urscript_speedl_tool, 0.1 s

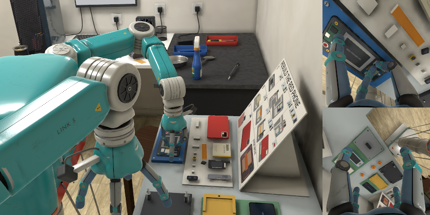R -83 402 456, 0 100 0, 2 0 100, 126, tips 0 -73 123, 72 0 123, 0 72 123, -72 0 123. L 13 658 1014, 0 100 0, 99 0 -15, 1, tips 0 7 122, 86 0 116, 0 -8 123, -87 0 116. Base. Camera 687, -2 45 89, 100 5 0

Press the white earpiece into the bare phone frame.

speedl(in_tool([0.000, 0.000, 0.000, 0.00, 0.00, 0.00]), a=5) # right
rq_move(0) # right
set_thumb([0.000, 0.000, 0.000]) # right
set_index([0.000, 0.000, 0.000]) # right
set_middle([0.000, 0.000, 0.000]) # right
set_ring([0.000, 0.000, 0.000]) # right
speedl(in_tool([0.000, 0.003, 0.023, 0.00, 0.00, 0.00]), a=5) # left
rq_move(255) # left
set_thumb([0.000, 0.000, 0.000]) # left
set_index([0.000, 0.000, 0.000]) # left
set_middle([0.000, 0.000, 0.000]) # left
set_ring([0.010, 0.000, 0.000]) # left
set_base([0.000, 0.000, 0.00])
